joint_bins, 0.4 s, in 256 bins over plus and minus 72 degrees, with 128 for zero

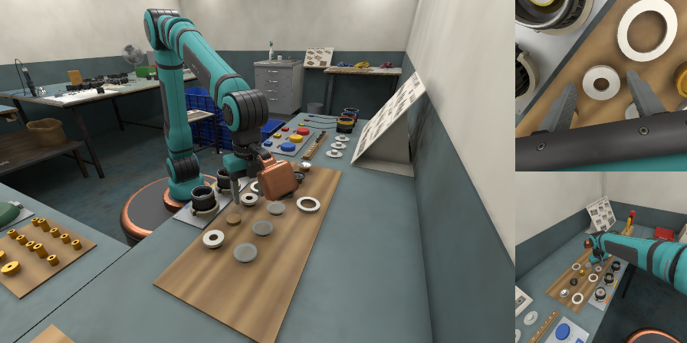R joints 48 6 106 0 68 6, 484 -477 28, 0 0 -100, 81 59 0, 62. Camera 586 -986 391, -13 86 -49, 99 14 -2

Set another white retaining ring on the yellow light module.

128 128 128 128 128 128 77
